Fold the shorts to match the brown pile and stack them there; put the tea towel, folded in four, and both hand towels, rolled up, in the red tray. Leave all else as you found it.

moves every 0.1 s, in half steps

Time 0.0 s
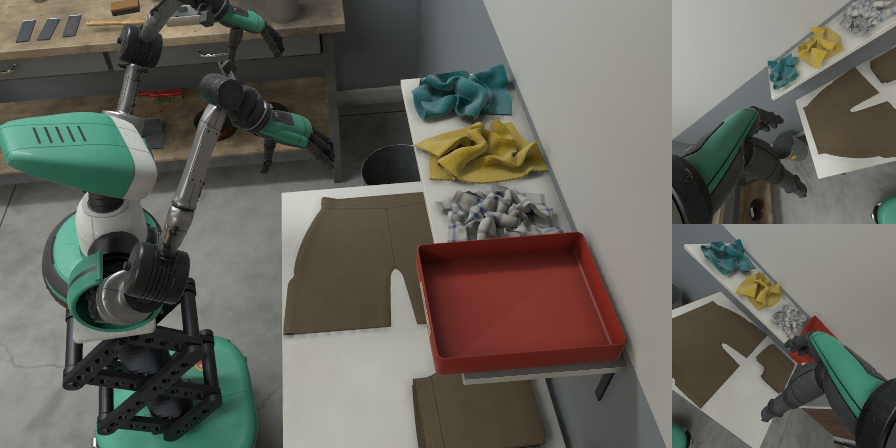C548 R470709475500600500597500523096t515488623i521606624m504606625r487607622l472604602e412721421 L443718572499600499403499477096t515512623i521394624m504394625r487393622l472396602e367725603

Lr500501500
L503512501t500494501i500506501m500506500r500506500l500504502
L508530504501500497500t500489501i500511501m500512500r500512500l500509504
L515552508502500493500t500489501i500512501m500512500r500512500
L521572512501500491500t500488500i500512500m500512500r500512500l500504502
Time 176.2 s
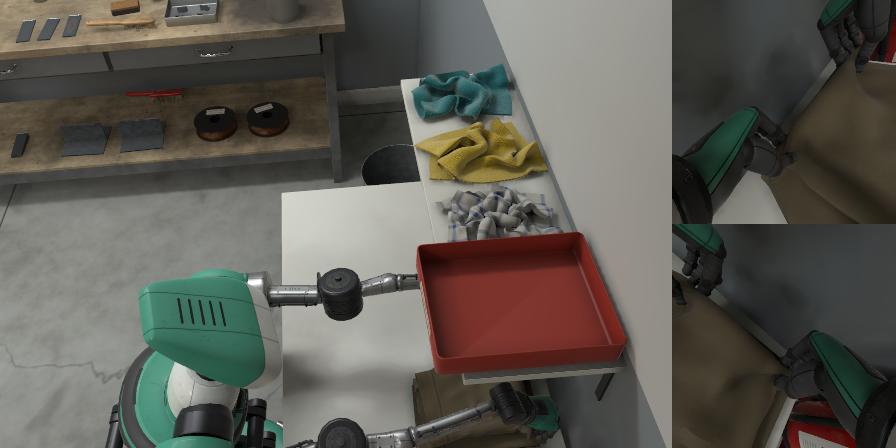C548 R588852411493599509597505524002t520534625i523553627m502549626r487547622l472549609e487811381 L587853457492599493408495539003t517468624i522449626m505450626r487452621l472451609e487811471

R504500501501502497500e507508470 L504500501499500498500e505512553
R506506500502502493500e512516437 L504504501498500494500e505518597
R506512500501500491500 L505508503495498491500e501516590
R504514499503500490500 L504510501494498489500e496514565
R506516498504502488500 L504512501494500489500e496516550
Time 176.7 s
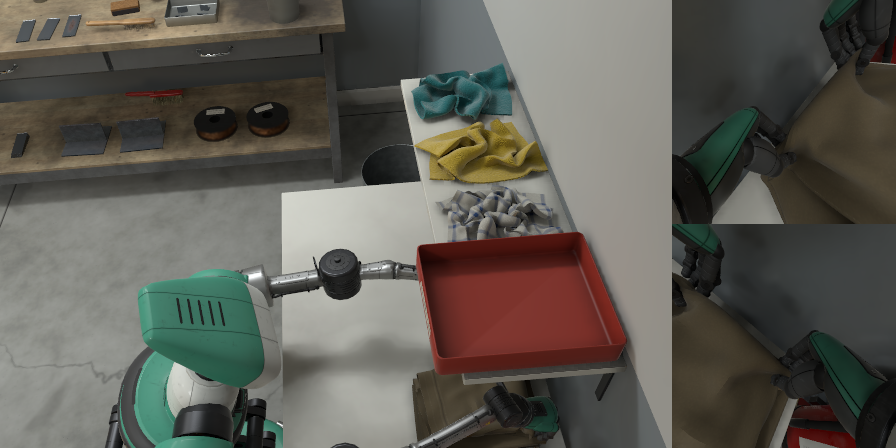C548 R589853411500599510597498523002t520534625i523553627m502549626r487548622l472549609e488814369 L588854457498600490407501538004t518468624i523449626m505449626r487452621l472451609e487814488

R508518499504502488500 L506512500494500489500e495514542
R508520499503502490500 L508516499495500491500e496512531
R508520499 L508514499496500493500
R508520499501500497500t499532486
hold
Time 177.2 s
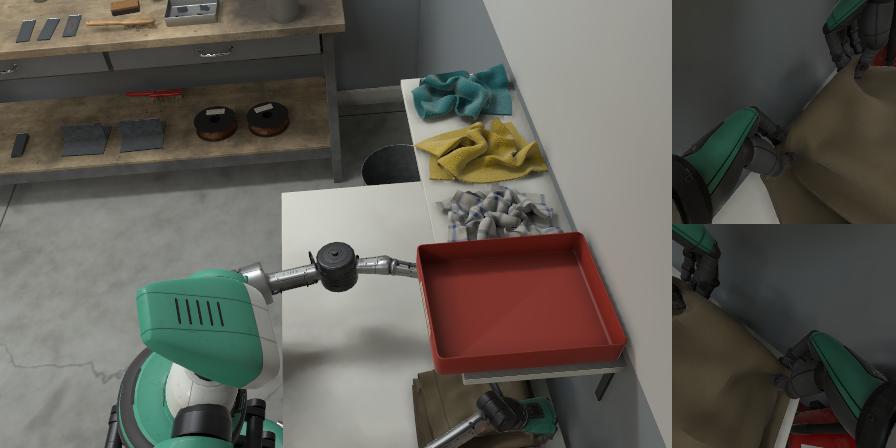C548 R590853411506599513597491522003t520534625i523554627m502549626r487548622l472549609e488817362 L589854457503599487408508538004t518468624i523449626m505449627r487452621l472451609e486816495

L508514499
hold
Rt499531487 Lt501469488r500501500
R511518501t498522492i497489496m502496497r500505500l499506501 Lt500478492i498510495m499503496r500495501l499495501
R513518500t496503498i498505499m502510499r500512500l498515501 L511514501t498496498i499493499m499491498r500489501l498487501
R515518499t495490500i499514500m501516500r499520500l500521500 L515514499t497508500i499484500m499483499r500482500l499480501
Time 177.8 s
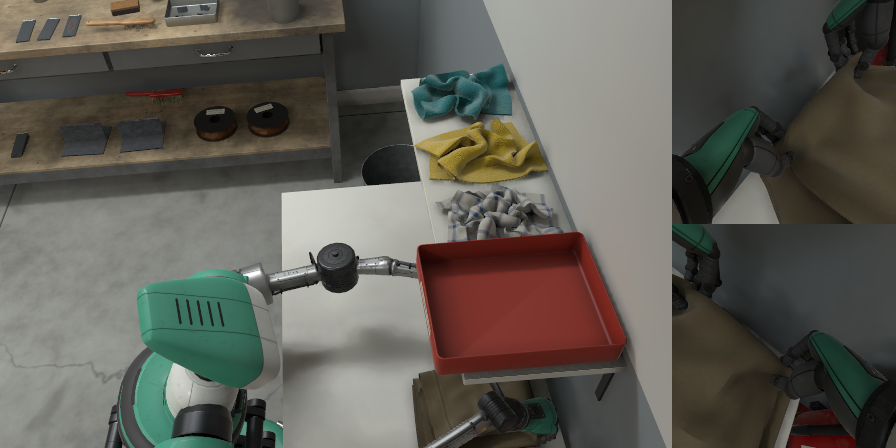C548 R590854411506599513597491523008t519533625i521557627m503556626r487556622l471558610e489817362 L589855457503599487408508538008t518467624i522444626m504443625r487445622l471443610e486816494

R516516499t495488500i500516499m501517499r501516500 L515510499t497511500i499482499m500486499r500482500l501480499
R515512499t495488499i500515497m502515498r501510499l501508499 L513508500t496512501i498484499m500487500r501488499l503492499
R510510499t494490499i500507498m501508498r501506499l501506499 L511508502t496510500m500494500r501493500l502495499
R509508497t493491500i500501500m501503500 L509506501t496508500i499498500
R510506499m500499501 L509504501t495507500i501502500
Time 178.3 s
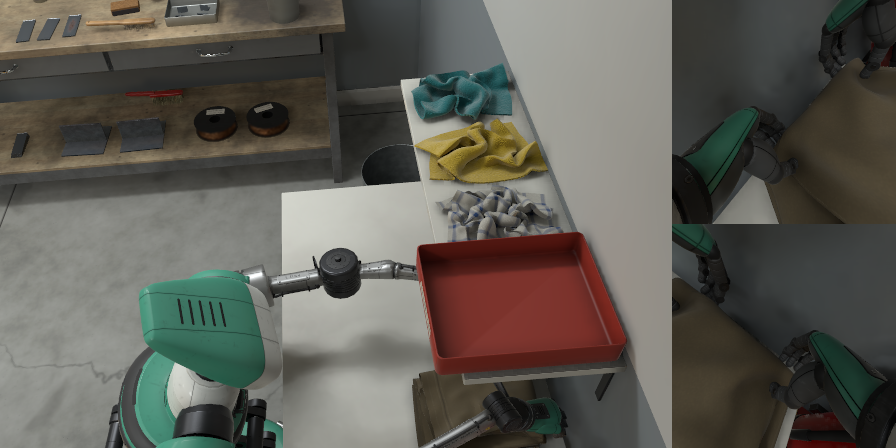C548 R592854411506599513597491522035t518522623i521573625m504572625r488571621l473573609e489817366 L591855456503599487408508538035t517477624i520426625m504429625r488429622l473428609e487816490

R508504499t493495501l500501500 L508502504t497502500i501499500r500501500l499500500
R506502498i500499500 L505500503t499493500i501500500m500501500r500503500l500502500
R504500499t494499500 L504496501t500485498i500503499m500503499
R504498499 L504494499t501478496i499508499m500505499l500502500
R504496499t497502500 L502492499i499508499
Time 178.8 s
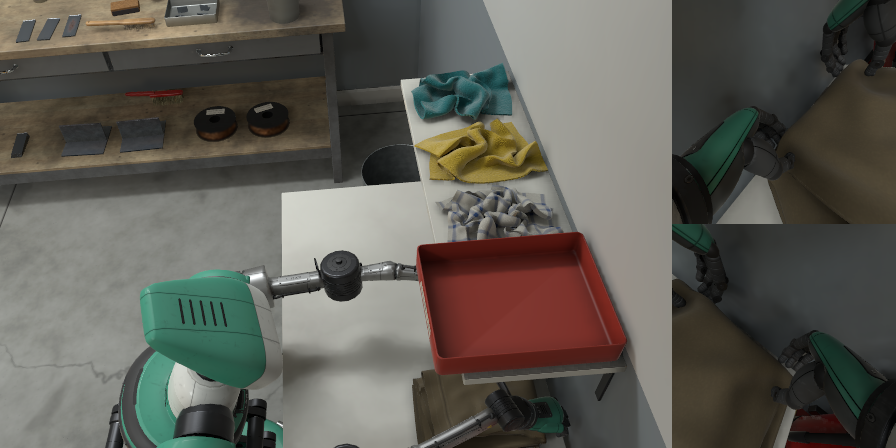C548 R594853411506599513597491522038t512518624i521571625m504571625r488572621l473574609e489816369 L592854457503599487408508538018t516465622i521431624m504432624r488432622l473429609e487815488

R502492499t499503500 L501490497t501492499i500504500m500503500r500502500l500503500
R500486500501500496500 L500486500499498496500t500500501m500502500r500504500l500504500
R498482501501500491500t501504500 L498482501496498493500t499504501r500504500l500504500
R496478499501502491500t502503500 L496476501495500491500t499504501i500500501r500504500l500504500
R494472500503502490500t503502500 L496470499497500491500t499504501i500499500
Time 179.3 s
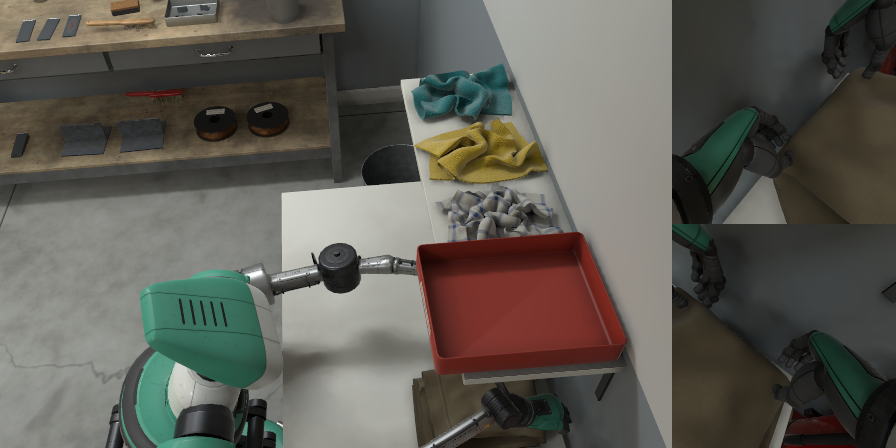C548 R594848411511598513597486521034t512522624i521571625m504571625r488572621l473574609e489815364 L592849457509598485408514537016t516465622i521433625m504435624r488436622l472435609e486815493

R494466500503500490500t503501500 L494464500497498491500t500503501
R494464500502500493500 L494464500496498493500t500512502i500496501m500494501r500492500l500491500
R494468500502500493500 L496470501496500495500i500496501l500491500
R496478499 L496480501499500496500
R497490499501500497500 L497490499499500496500
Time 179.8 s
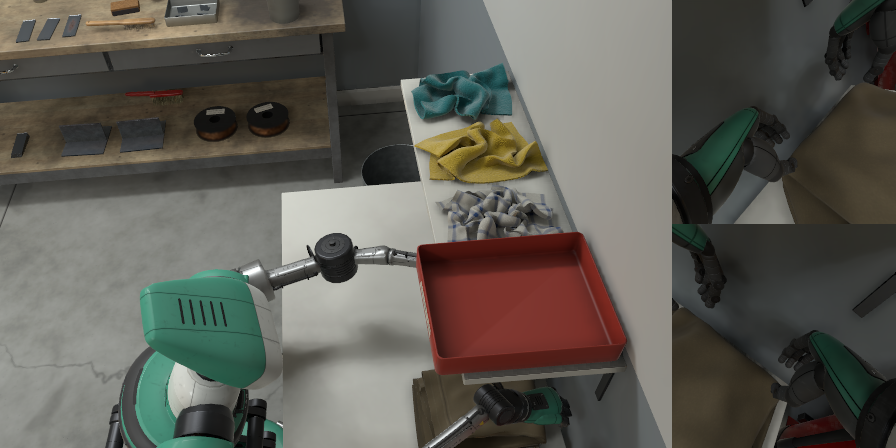C548 R592840411517597515596480521034t514522624i521571625m504571625r488572621l473574609e488813357 L591841457515597483409520536033t515477625i521429626m504429625r488429622l472427609e484812499

hold
hold
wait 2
R500500500
R493498498499500498500 L490496501
R478494497499500496500 L476490504501498496500
